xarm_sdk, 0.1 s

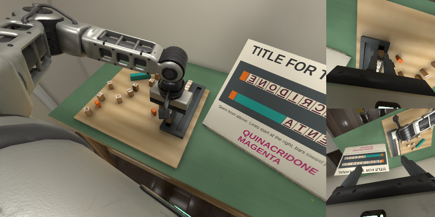R 402 28 463, 0 0 -100, 0 100 0, 110. L 357 169 68, 0 0 -100, -9 100 0, 17. Base. Head 32 53. Camera 103 39 495, 51 31 -80, 52 -85 0
right.set_servo_cartesian([402.2, 28.0, 462.9, 180.0, 0.0, -180.0])
right.set_gripper_position(850)
left.set_servo_cartesian([356.8, 169.0, 68.3, -179.9, 0.0, -174.6])
left.set_gripper_position(131)
base.move(0.0, 0.0, 0.0)
head.move(31.5, 53.4)

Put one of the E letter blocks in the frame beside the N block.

right.set_servo_cartesian([402.5, 27.8, 462.9, 180.0, 0.0, -180.0])
left.set_servo_cartesian([356.8, 169.0, 64.3, -179.9, 0.0, -174.6])
left.set_gripper_position(77)
head.move(31.5, 53.3)
